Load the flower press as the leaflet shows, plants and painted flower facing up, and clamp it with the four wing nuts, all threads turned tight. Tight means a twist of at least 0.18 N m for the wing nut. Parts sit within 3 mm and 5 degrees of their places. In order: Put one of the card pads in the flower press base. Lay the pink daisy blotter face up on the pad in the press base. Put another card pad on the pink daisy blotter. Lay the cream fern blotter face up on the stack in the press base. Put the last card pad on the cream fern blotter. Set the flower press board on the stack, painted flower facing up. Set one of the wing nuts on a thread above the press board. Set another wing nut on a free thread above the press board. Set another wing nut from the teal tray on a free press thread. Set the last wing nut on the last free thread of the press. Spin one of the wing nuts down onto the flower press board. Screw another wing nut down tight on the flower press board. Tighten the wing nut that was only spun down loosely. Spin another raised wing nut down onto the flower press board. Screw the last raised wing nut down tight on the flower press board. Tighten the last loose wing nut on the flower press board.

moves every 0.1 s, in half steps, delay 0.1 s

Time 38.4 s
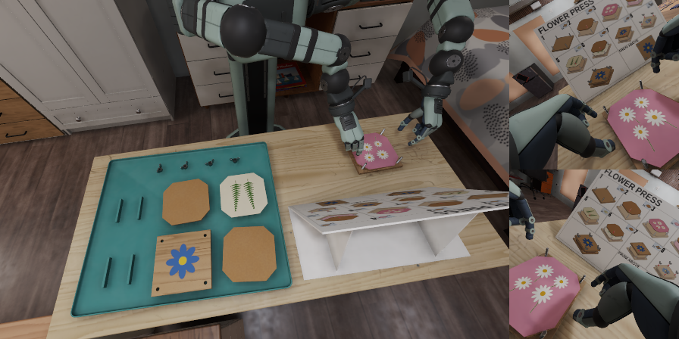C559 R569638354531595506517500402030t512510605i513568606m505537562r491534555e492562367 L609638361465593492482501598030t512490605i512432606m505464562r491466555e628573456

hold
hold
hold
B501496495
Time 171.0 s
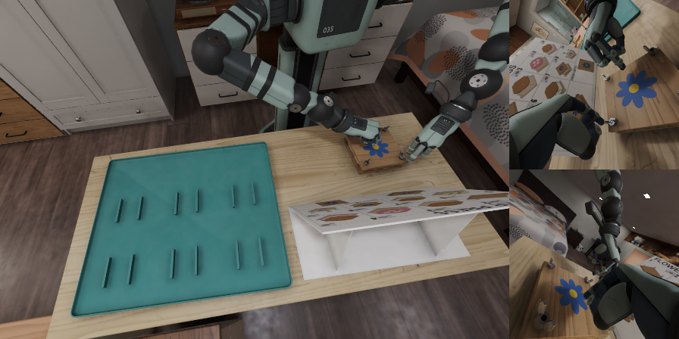C559 R580637358545589504584459464000t517537567i514540605m505536562r492534555e473576375 L609637346501600498567500574007t518463568i518454605m504433605r491466556e656551416

R487500500503500498500 L497500502500416500500
R491502502 L492502503500416500500e447488465
R496502501503500500500 L490500503500416500500
R498500501503500500500 L485502504501416502500
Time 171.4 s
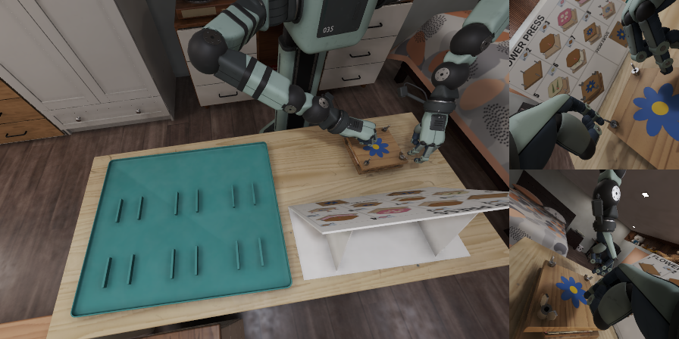C559 R578637357546588506584459464000t517537567i514540605m505536562r492534555e471576376 L608637346502600499509501600007t518463568i518454605m504433605r491466556e649547412

R500500503502500499500 L484502502501416502500
R502500503502500499500 L483502501500414500500
R504500505504500499500 L482500504500414500500
L484502505500420500500e386510478
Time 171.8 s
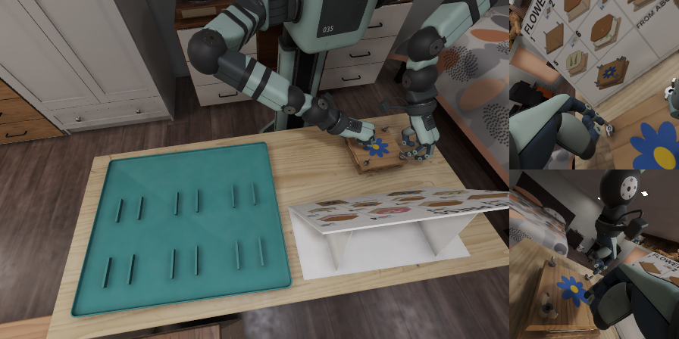C559 R578637358547588508583459463000t517537567i514540605m505536562r492534555e471576376 L605638346501600500447500585007t518463568i518454605m504433605r491466556e628547402

R502502503502502499500 L485502504500426500500e384502492
R502520503 L490500503500450500500e422508495
R502538503500500500500 L495502504500474500500e466512496
R504536502
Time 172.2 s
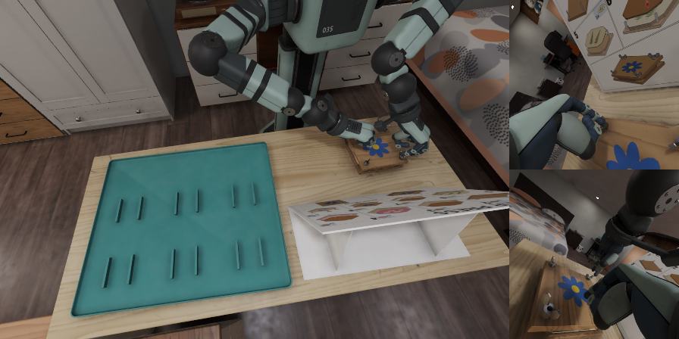C559 R578638358548588509583459461000t517537567i514540605m505536562r492534555e472578375 L601638347500600500413500550007t518463568i518454605m504433605r491466556e606549400

R502524503 L504502502
R500520503 L501500502500500500500
R498518501
R497520502
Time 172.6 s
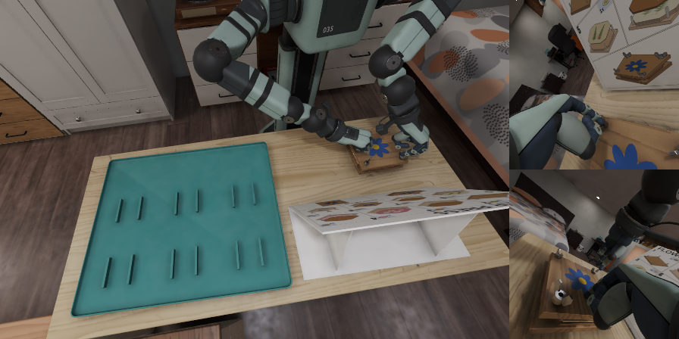C559 R578645358548587509583458462000t517537567i514540605m505536562r492534555e473581374 L601638347500600500410500543007t518463568i518454605m504433605r491466556e605550399

hold
hold
Ri500498500
L501500502498502501500
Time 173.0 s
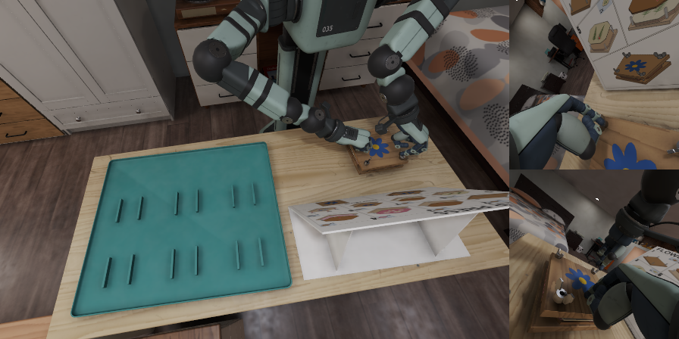C559 R578645358549587509582458462000t517537567i514541605m505536562r492534555e473582374 L601638347500600500410500543007t518463568i518454605m504433605r491466556e605550399

L502504503498512501500
Ri500498499 L507506505500522500500
Ri500499500 L508506507500526500500
L505508506500526500500
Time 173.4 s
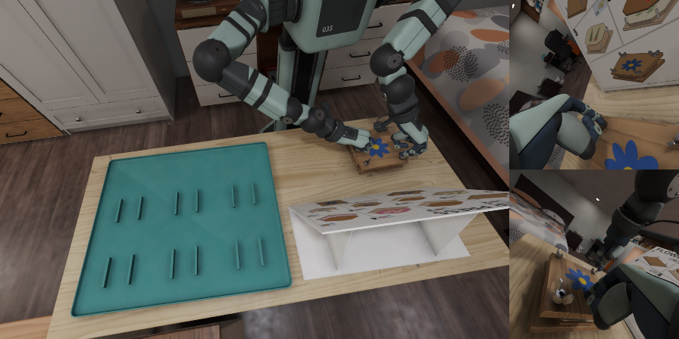C559 R578645358549587509582457462000t517537567i514541605m505536562r492534555e473582374 L602639347500600500414500551007t518463568i518454605m504433605r491466556e607549400

L504516505500518500500
Ri500498499 L504522502501512502500
L505516503501534502500
L508504507500564500500
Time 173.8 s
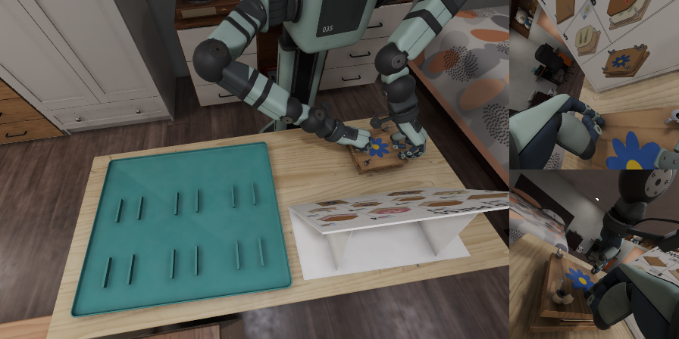C559 R578645358549587509582457462000t517537567i514541605m505536562r492534555e473582374 L602643348500600500423500563007t518463568i518455605m504433605r491466556e611548400

Ri501497499 L513500510500576500500i500498501
Ri501495499 L515500509498578501500i500498501
L516500508500578500500i499498501
R500518503i500496499 L517500505500578500500m499500500
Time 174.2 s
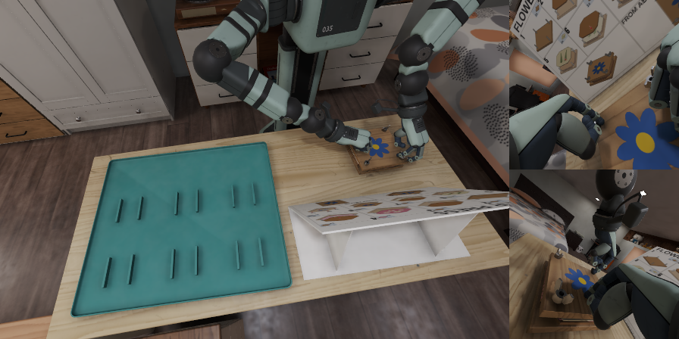C559 R578645358549587509582457462000t517537567i515541605m505536562r492534555e473582374 L603643349500600500466500594007t518463568i518454605m504433605r491466556e625543404

Ri500498499 L517500502500578500500i498499501
L518500501500574500500i499499500
Ri500497499 L514500499498546501500i499500500m501500500e548514518
Li500499500m502500500e523510507
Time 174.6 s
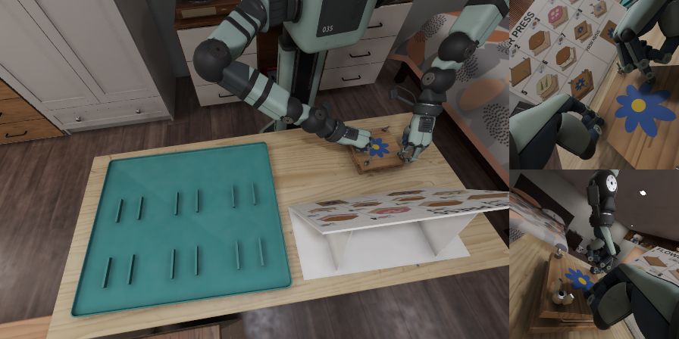C559 R578645358549587508582458462000t517537567i514541605m505536562r492534555e473582374 L606643350500600500523500597008t518463568i517453606m502432605r491466556e642543411

Re500510500 L507498499499502498500i500499499m503500500
Li501498500m503501500
L506500498i501498500
Li501499500m500502499
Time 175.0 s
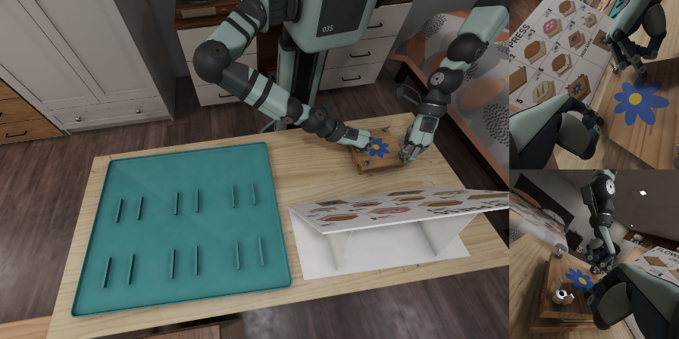C559 R578645358549587509582458462000t517537567i514540605m505536562r492534555e473582375 L606643350500600500530500595008t518463568i518454605m505432605r491466556e645544412

L504500499500504500500i501500500m498503499
L509500498502534499500i499500500m496503499
L512500496502564499500i498501500m497501500
L513500494500576500500i497504500m499499500
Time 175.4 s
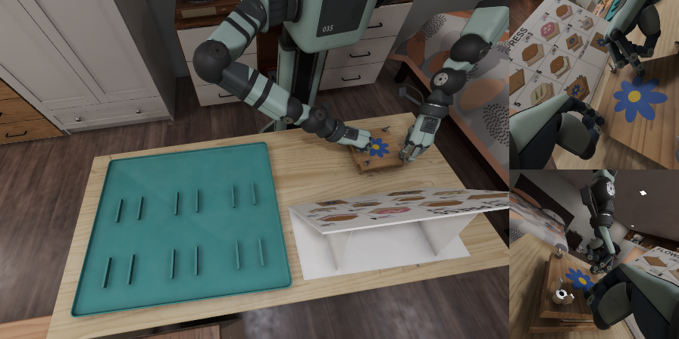C559 R578645358549587509582458462000t517537567i514541605m505536562r492534555e473582375 L607643350500600500541500591007t518463568i519453605m503434605r491466556e647545412

L515500493498574501500i498506499m501497501
L512500493498546501500i498507498m503496501
L506500498500516500500i500506498m502498501
Li501503498m501500500
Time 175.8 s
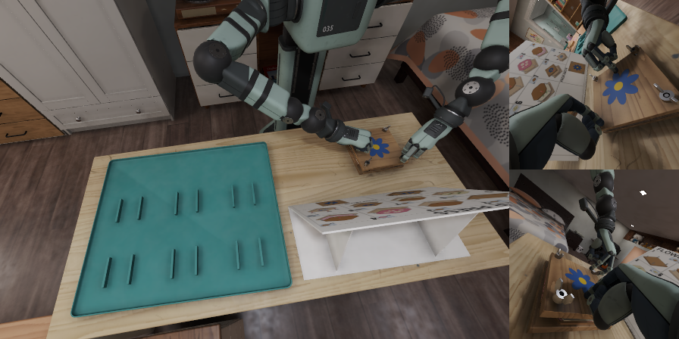C559 R579645358549587509582458462000t517537567i514540605m505536562r492534555e473582375 L609643349500600500579500562006t518463568i516456605m503432605r491466556e649549412

Li502497500m499501500
L502498499500494500500i503494501m499502499
L497500502500468500500i503492501m499501500
L492500506500438500500i504491502
